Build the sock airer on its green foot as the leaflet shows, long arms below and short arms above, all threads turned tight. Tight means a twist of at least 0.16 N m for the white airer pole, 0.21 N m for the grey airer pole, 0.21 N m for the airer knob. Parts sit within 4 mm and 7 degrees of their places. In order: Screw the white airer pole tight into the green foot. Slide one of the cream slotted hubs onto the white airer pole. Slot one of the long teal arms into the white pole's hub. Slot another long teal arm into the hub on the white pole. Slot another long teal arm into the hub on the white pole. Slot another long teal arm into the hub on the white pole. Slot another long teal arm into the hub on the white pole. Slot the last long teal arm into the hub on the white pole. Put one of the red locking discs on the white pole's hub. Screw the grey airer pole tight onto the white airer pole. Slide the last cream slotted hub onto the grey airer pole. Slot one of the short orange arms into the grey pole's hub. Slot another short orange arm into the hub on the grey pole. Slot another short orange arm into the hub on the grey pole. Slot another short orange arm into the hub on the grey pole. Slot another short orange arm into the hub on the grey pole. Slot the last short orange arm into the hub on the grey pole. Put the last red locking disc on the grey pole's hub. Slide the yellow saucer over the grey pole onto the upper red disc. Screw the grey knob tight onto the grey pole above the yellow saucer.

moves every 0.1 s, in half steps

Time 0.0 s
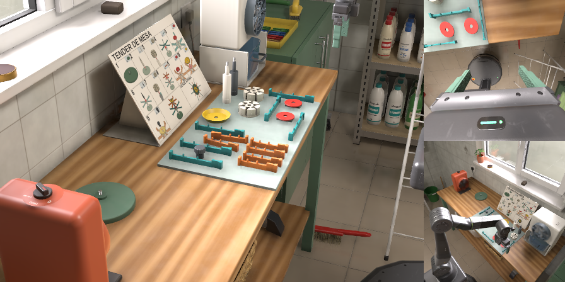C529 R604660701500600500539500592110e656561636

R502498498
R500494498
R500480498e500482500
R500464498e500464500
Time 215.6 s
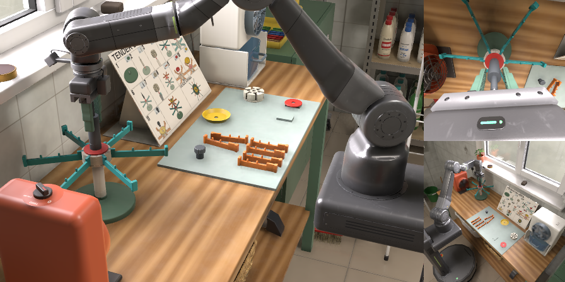C529 R432660554500600500510500599038e520573544

R504498502500398502500
R504498500500398502500
R504498500500400500500
R502498500502400500500
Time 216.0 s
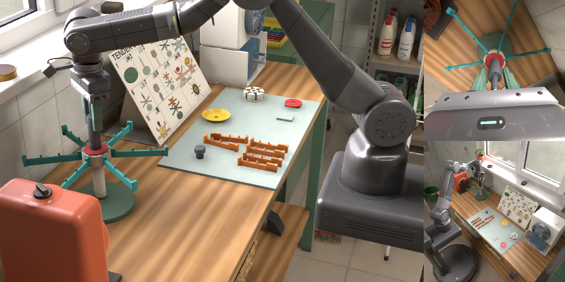C529 R432660554500600500438501579038e520572544

R502498502502398500500
R502498502500398500500
R502498502500398500500
R502498502500398500500
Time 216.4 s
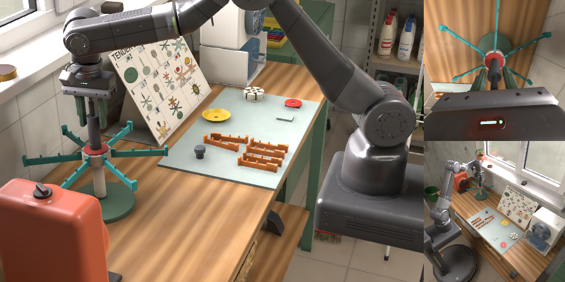C529 R432660554500600500401500513038e520573544

R504498500500398500500
R504498500500398500500
R502498500500398502500
R502498502500398502500
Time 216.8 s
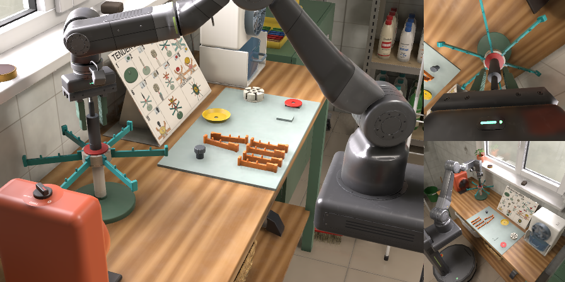C529 R432660554500600500420500440038e520572544

R504498502500398500500
R504498502500398500500
R502498500500406500500
R502498500500442500500
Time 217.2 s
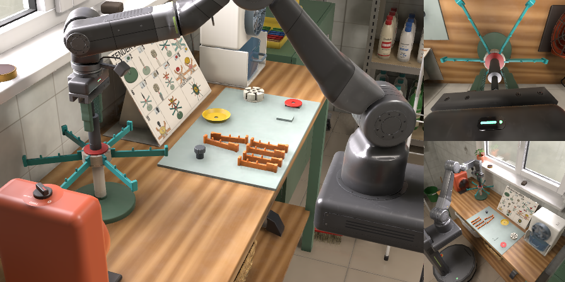C529 R432660554500600500478500402038e520572544

R502498500500480500500
hold
R504498502500500500462
hold
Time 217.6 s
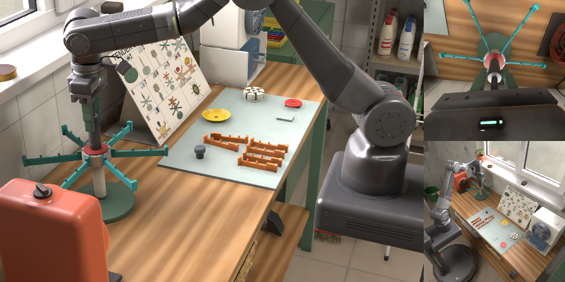C529 R432660554500600500482500402038e520572544

hold
hold
R502498502500508500500
R502498502500542500500
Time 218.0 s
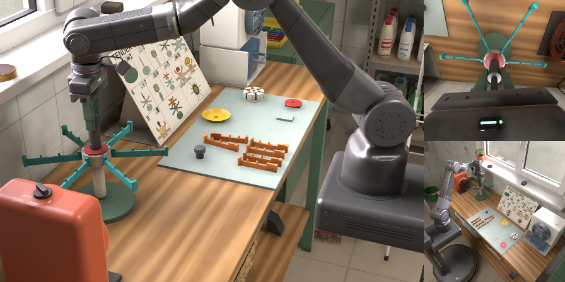C529 R432660554501600500476500403027e520573544

R502498502500580502500
R502498502500600502500
R502498502500602500500
R502498502500602502500
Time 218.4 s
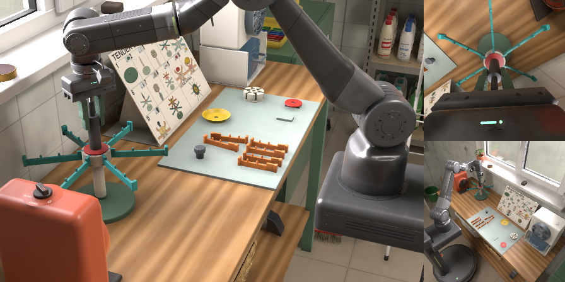C529 R432660554501600500417500444027e520573544

R502498502500602502500
R502498502500602500500
R502498502500602500500
R504498502500602502500
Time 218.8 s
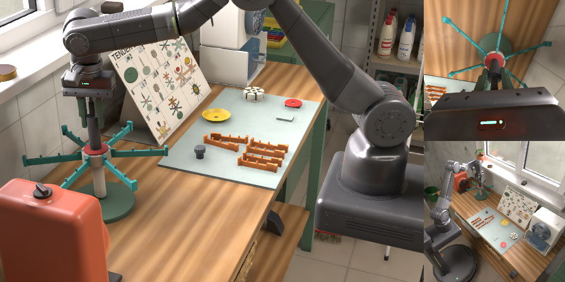C529 R432660554500600500402501518027e520573544

R504498502500602502500
R504498502500602500500
R504498502500602500500
R504498502500602500500
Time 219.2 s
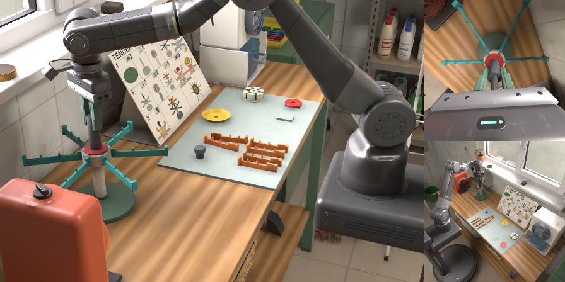C529 R432660554500600500442500582027e520572544

R504498502500602500500
R504498502500602500500
R504498502500602500500
R504498502500602500500
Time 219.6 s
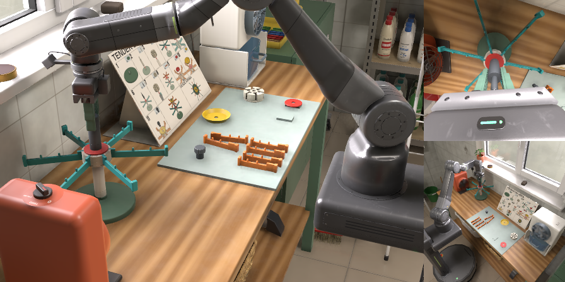C529 R432660554500600500516500599027e520573544

R504498502500602500500
R504498502500602500500
R504498502500602500500
R504498502500602500500
